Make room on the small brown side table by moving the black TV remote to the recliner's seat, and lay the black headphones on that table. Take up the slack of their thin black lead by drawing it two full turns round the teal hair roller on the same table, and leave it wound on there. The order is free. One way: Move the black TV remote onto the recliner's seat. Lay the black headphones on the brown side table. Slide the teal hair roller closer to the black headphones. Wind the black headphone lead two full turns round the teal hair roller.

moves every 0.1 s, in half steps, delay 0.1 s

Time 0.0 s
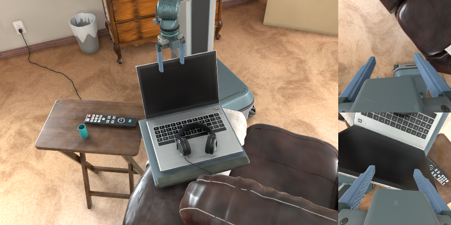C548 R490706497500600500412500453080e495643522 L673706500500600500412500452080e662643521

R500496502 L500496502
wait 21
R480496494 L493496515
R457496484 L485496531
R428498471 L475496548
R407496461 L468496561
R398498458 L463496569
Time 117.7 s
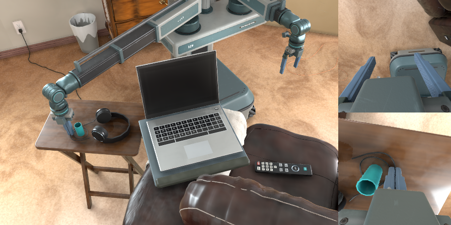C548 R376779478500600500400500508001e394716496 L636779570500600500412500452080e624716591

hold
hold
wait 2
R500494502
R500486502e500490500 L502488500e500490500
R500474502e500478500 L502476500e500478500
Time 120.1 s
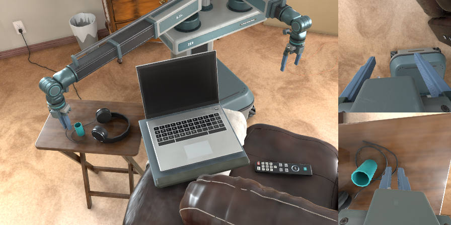C548 R372775483500600500405500532012e391712500 L636775570500600500412500452080e624712591

hold
hold
hold
R502504500e500508500 L502506500e500508500
R502514500e500518500 L502518500e500518500
R500522502e500526500 L502524502e500526500
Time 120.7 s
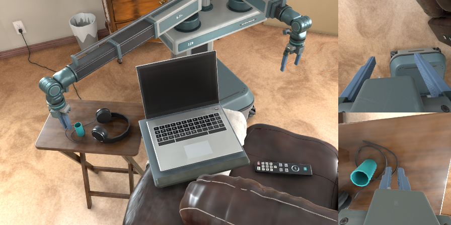C548 R372776483500600500405500532012e391714500 L636776570500600500412500452080e624714591

R500516502e500520500 L500518502e500520502
hold
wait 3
R502496502500500500516
hold
hold
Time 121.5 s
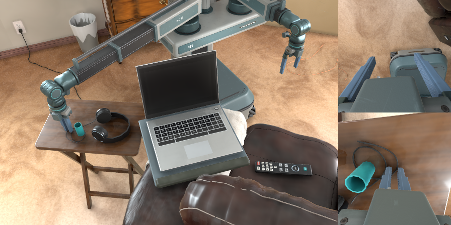C548 R372779483500600500405500532012e391716500 L636779570500600500412500452080e624716591

R500496500
hold
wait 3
R502494502 L502496502
R502484502e500488500 L502486502e500488500
R500474502e500478500 L502476502e500478500
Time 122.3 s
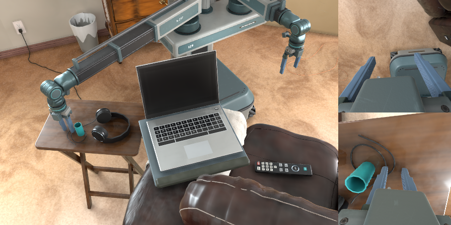C548 R372779483500600500405500532028e391715500 L636779570500600500412500452080e624715591

R500474502e500478500 L500476500e500478500
hold
hold
R500498500 L502500502
R500496496
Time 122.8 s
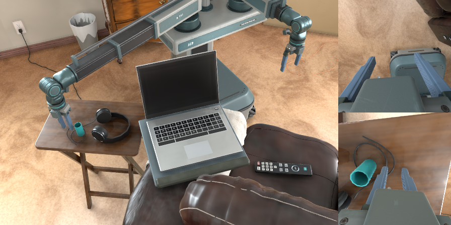C548 R372776483500600500405500532028e391713500 L636775570500600500412500452080e624713591

R499496494
R497496490
R495496487
R495496489
R497496494
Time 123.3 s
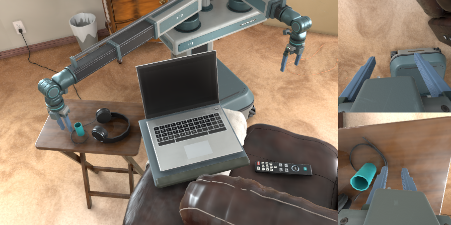C548 R371776480500600500405500532028e390713497 L636775570500600500412500452080e624713591

R500496496
hold
hold
hold
R502496496500516500485
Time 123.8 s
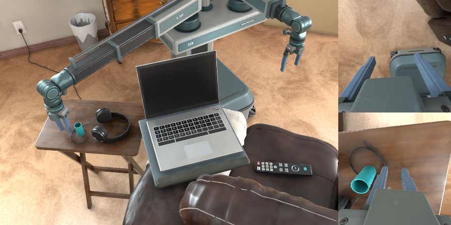C548 R371776479500600500405500532028e389713497 L636775570500600500412500452080e624713591

R503496488500536500500
R506496478500558500500
R507496473500576500500
R507496469500586500500
R509496469500588500500
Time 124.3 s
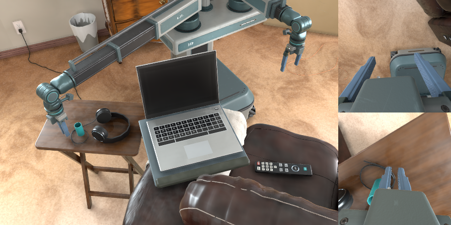C548 R372776473500600500438500578013e390713491 L636775570500600500412500452080e624713591

R511496471500588500500
R515496473498588500500
R518496478498588502500
R522496480500588500500
R524496482500588500500
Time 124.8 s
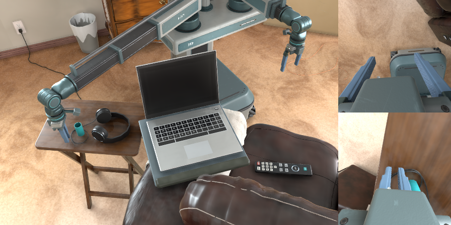C548 R376776466500600500515500599013e394713484 L636775570500600500412500452080e624713591

R526496482500586500500
R526496484500578500500
R521496488500570500500
R515496491500552500500
R511496495498534500500
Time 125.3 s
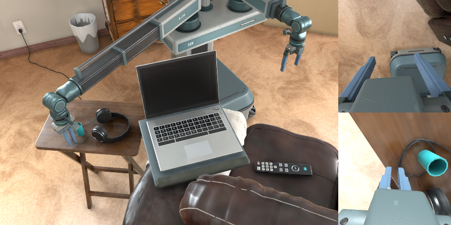C548 R382776462500600501573500568013e399713481 L636775570500600500412500452080e624713591

R506496497498518500500
hold
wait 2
R500498502 L500502502
R500506502e500510500 L500508502e500510500
R500512502e500516500 L500514500e500516500
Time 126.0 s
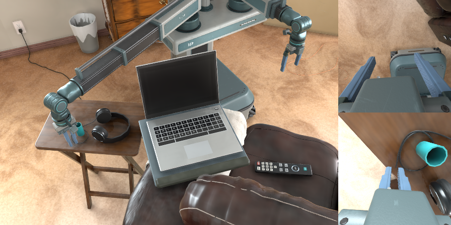C548 R382776461500600500578500562013e399714480 L636776570500600500412500452080e624714591

R502508502e500512500 L502510500e500512500
hold
hold
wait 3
R500498502 L500500502
R500500502 L500504502
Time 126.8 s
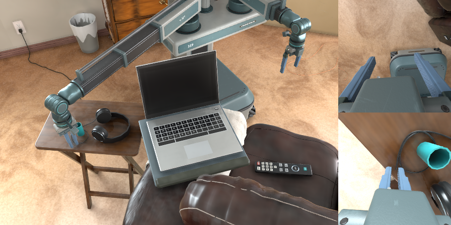C548 R382778461500600500578500562013e399715481 L636778570500600500412500452080e624715591

R500504502 L500506502
R500504500 L502506502
R502504500 L502506502
R502504502 L500506500
R502504502 L500506500
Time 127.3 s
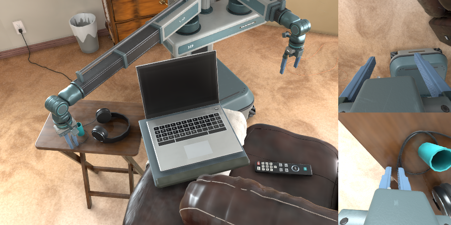C548 R382780461500600500578500562013e399717480 L636780570500600500412500452080e624717591

R500496502 L502496502
L502494502
hold
hold
hold
R502496502500500500487
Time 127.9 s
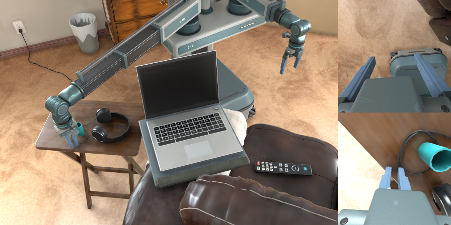C548 R382780461500600500578500562013e399717480 L636780570500600500412500452080e624717591

hold
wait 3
R500496500
hold
hold
R500494500 L500496502
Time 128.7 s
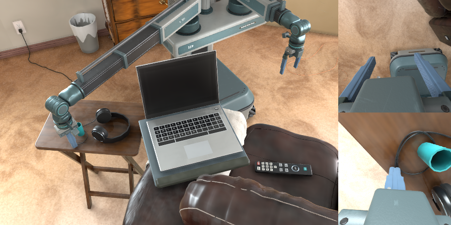C548 R383780461500600500578500562000e399717480 L636780570500600500412500452080e624717591

R500490500 L500492502
R500486500 L500488500
hold
hold
hold
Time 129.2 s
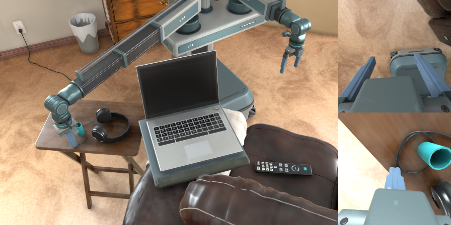C548 R382779461500600500578500562000e399716480 L636778570500600500412500452080e624716591

R502496502500500500536
hold
hold
hold
hold
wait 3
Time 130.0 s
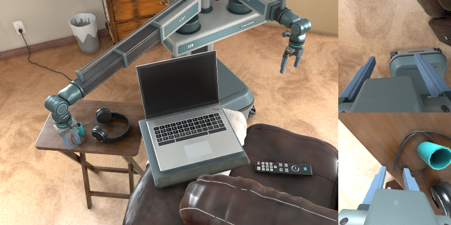C548 R382779461500600500578500562036e399716480 L636778570500600500412500452080e624716591

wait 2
R496496504500506500475
R491496507500514502500
R491496507500514502500
R493496505500512500500
hold
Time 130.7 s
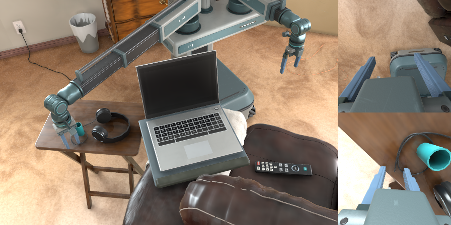C548 R381779462500600500583500556032e398716481 L636778570500600500412500452080e624716591

hold
hold
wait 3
R500498502 L502500502
R500500502 L502502502
R500502502 L500504502
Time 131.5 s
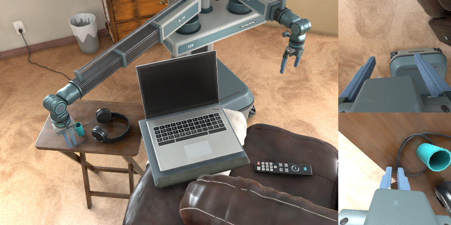C548 R380779462500600500584500554011e397716481 L636779570500600500412500452080e624716591

R502504500 L500506502
R502504500 L500506502
R502504502 L502506502
R500496502e500498500 L500496500e500498500
hold
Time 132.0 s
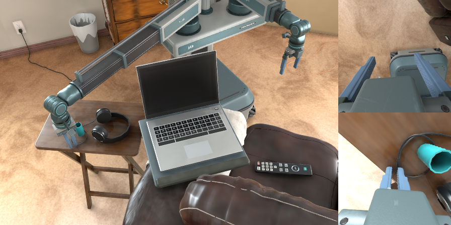C548 R380780462500600500584500554011e397717481 L636780570500600500412500452080e624717591

hold
R502496502
hold
R502496500500500500489
hold
L502498502
hold
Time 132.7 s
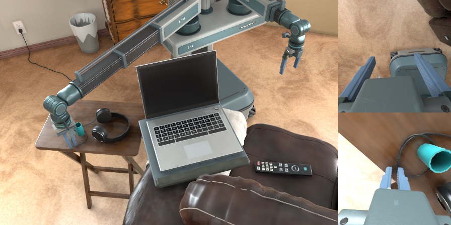C548 R381780462500600501584499554001e397717481 L636780570500600500412500452080e624717591

hold
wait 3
R500494502
R500490502e500494502 L500492500e500494500
R500486502e500490500 L500488500e500490500
R500488502e500492500 L500490502e500492500
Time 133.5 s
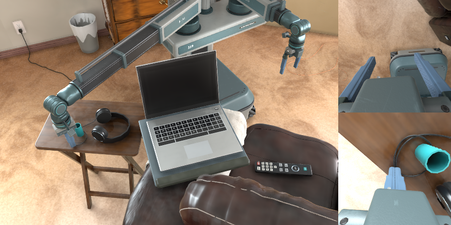C548 R381779462500600500584500554000e397716481 L636779570500600500412500452080e624716591

hold
hold
hold
hold
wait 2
R506496501500488500500
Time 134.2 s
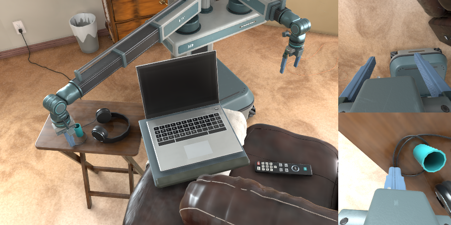C548 R380779462500600500584500554000e397716481 L636778570500600500412500452080e624716591

R510496501500472500500
R518496502500454500500
R522496502498440500500
R524496504498434500500
R524496506500432502500
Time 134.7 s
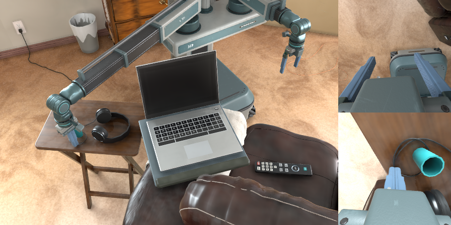C548 R385779462500600500553500585000e402716482 L636778570500600500412500452080e624716591

R521496508500432502500
R519496510500432500500
R517496510500432500500
R517496512500432500500
R515496515500432500500
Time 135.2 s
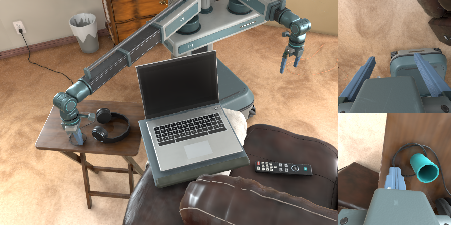C548 R390779464499600500491500600000e407716484 L636778570500600500412500452080e624716591

R514496517500432500500
R514496521500432500500
R514496525500432500500
R513496529500432500500
R511496529500432500500
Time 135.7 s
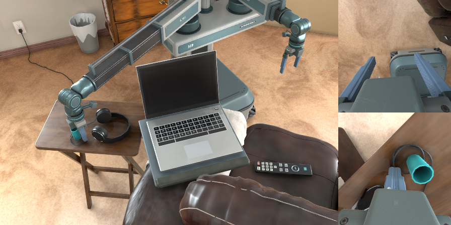C548 R394779470500600500434500575000e410716490 L636778570500600500412500452080e624716591

R509496529500432500500
R507496529500432500500
R503496528500432502500
R499496528500432502500
R495496530500432500500
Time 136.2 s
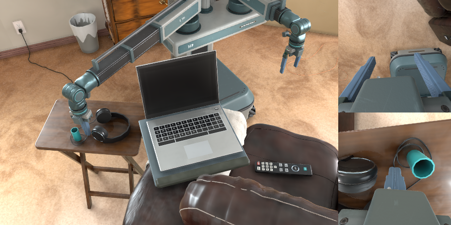C548 R395779478500600499402500521000e412716497 L636778570500600500412500452080e624716591

R489496531502432500500
R485496529502432500500
R483496529500432500500
R479496526500432500500
R478496522500432502500
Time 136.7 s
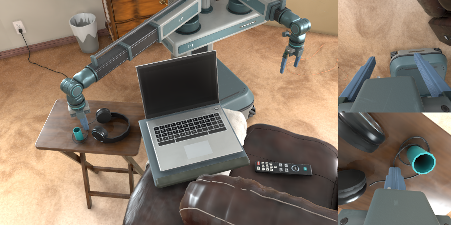C548 R391779485500600500409500458000e408716504 L636778570500600500412500452080e624716591

R476496516500432502500
R475496512500432500500
R471496509500432500500
R469496507500432500500
R465496507500432500500
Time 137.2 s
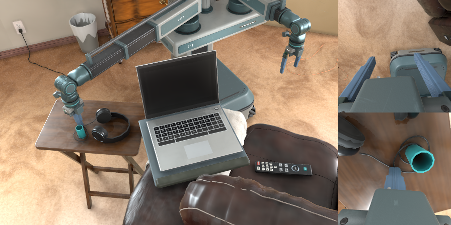C548 R383779488500600500452500412000e402716506 L636778570500600500412500452080e624716591

R461496506500432500500
R453496506500434500500
R443496505500438502500
R438496500500444502500
R436496492500452500500
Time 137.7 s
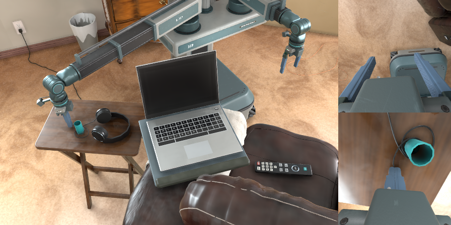C548 R370779489500600500509500400000e389716506 L636778570500600500412500452080e624716591

R435496482500462500500
R438496478500470500500
R446496477500478502500
R454496478498488502500
R465496483498494500500
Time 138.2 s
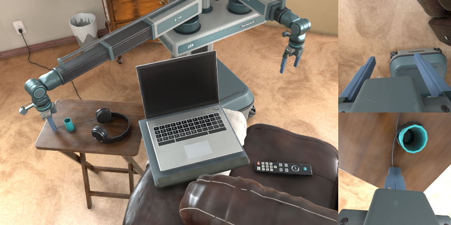C548 R354779483500600500534500406000e374716500 L636778570500600500412500452080e624716591

R479496490500498500500
R490496495
hold
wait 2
R500494502 L502496500
R500490502 L502492500
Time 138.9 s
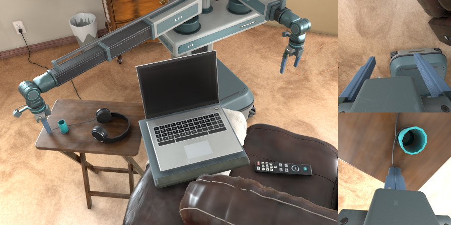C548 R351779482500600500535500406000e371716498 L636778570500600500412500452080e624716591

R500488502 L500490502
L500494502
hold
R502496500
hold
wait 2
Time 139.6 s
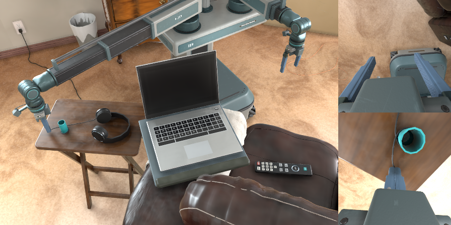C548 R351778482500600500535500406000e371714498 L636777570500600500412500452080e624714591

R509496511500504500500
R518496524500510500500
R528496539500522500500
R540496546500534500500
R550496547500546500500
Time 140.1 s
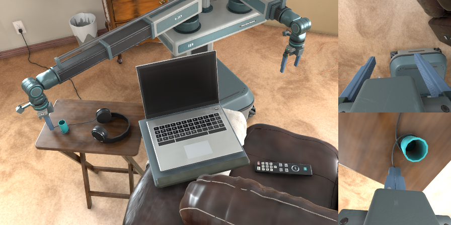C548 R355778488500600500523500403000e377714505 L636777570500600500412500452080e624714591

R552496541500556500500
R552496525500562500500
R549496511500566500500
R544496502500568500500
R540496498498568500500
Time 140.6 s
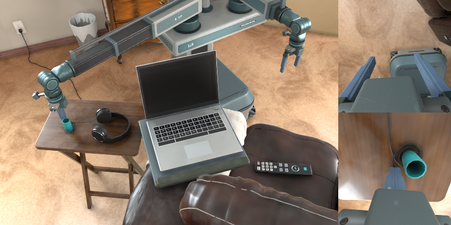C548 R369777495499600500468500405000e390714511 L636777570500600500412500452080e624714591

R539496496498566498500
R537496495500566498500
R532496497500568500500
R532496497500568500500
R531496495500568500500
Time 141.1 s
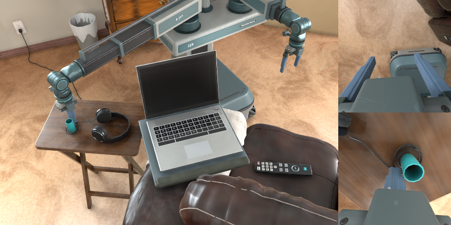C548 R378777493500600500418499442000e398714510 L636777570500600500412500452080e624714591

R529496493500568500500
R525496488500568500500
R524496480500568500500
R523496474498568500500
R521496472498568498500
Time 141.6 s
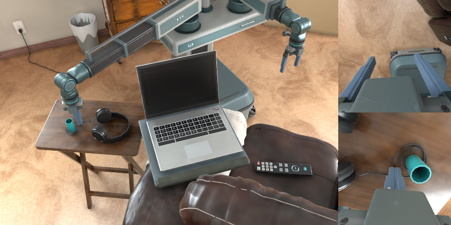C548 R386777489499600500400499502000e405714507 L636777570500600500412500452080e624714591

R517496471500568498500
R515496469500566500500
R513496471500562500500
R510496475500554500500
R508496481498540500500
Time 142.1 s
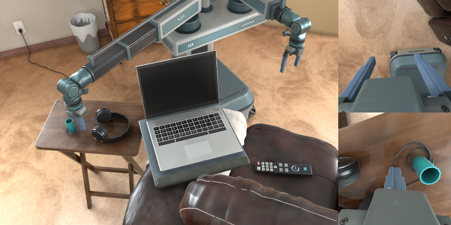C548 R389777481500600500419500559000e407714499 L636777570500600500412500452080e624714591

R505496486498526500500
R503496494500512500500
R502496498500504500500
hold
hold
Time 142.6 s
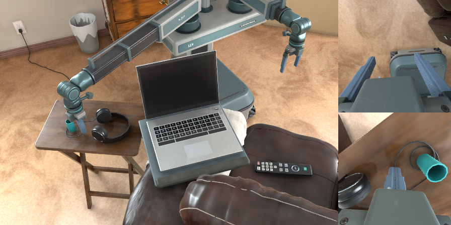C548 R390777478500600500430500572000e408714497 L636777570500600500412500452080e624714591

hold
R500498502
R500500502 L502502502
R500502502 L500504502
R500504502 L500506500
R500504502 L500506500
R502502502 L502504502
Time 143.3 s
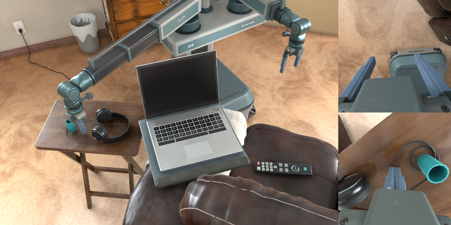C548 R390779478500600500430500571000e407716497 L636778570500600500412500452080e624716591

R502500500 L502502502
hold
hold
hold
R500496502500500500516
hold
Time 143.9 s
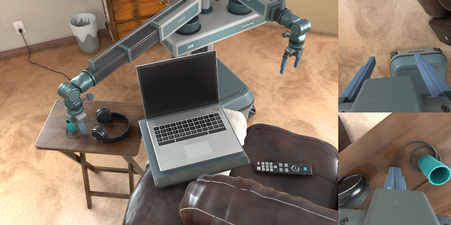C548 R390779478500600500430500571000e407716497 L636779570500600500412500452080e624716591

hold
hold
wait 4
R502494502 L500496502
R502490502 L500492502
R500486500 L500488500
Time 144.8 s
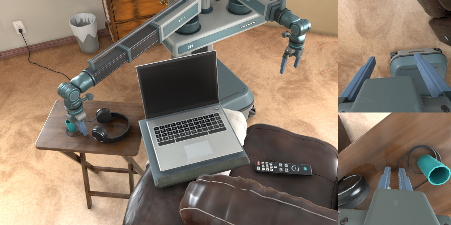C548 R390779478500600500430500571016e407716498 L636779570500600500412500452080e624716591

R500490500
hold
hold
R502496502500518500504 L502498502
R500496502500540500500
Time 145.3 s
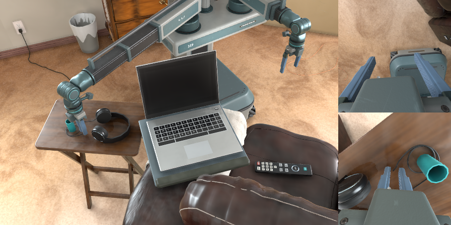C548 R390778478500600500431500572016e407715497 L636778570500600500412500452080e624715591

R500496502500568500500
R500496500500590500500
R500496500500600500500
R500496502500600500500
R500496502498600500500
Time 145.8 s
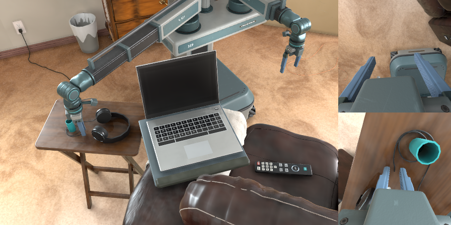C548 R390778478500600500507500600020e407715497 L636778570500600500412500452080e624715591

R500496502498602500500
R500496500500602500500
R500496500500602500500
R502496500500600500500
R500496502500600500500
